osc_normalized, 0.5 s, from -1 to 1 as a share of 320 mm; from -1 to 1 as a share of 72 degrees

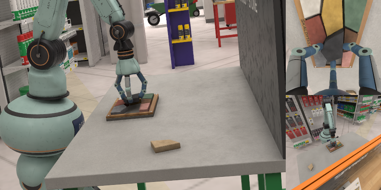R 285 -60 54, 1 0 -100, 87 -49 1, 57, tips 0 -38 146, 31 17 146, -31 17 146. Base. Camera 574 -1773 485, -14 96 -24, 99 11 -13

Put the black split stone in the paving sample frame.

[0.010, -0.001, -0.020, 0.000, 0.000, -0.011, 0.41, 0.000, 0.000, 0.000, 0.000, 0.000, 0.000, 0.000, 0.000, 0.000, 0.000, 0.000, 0.000]
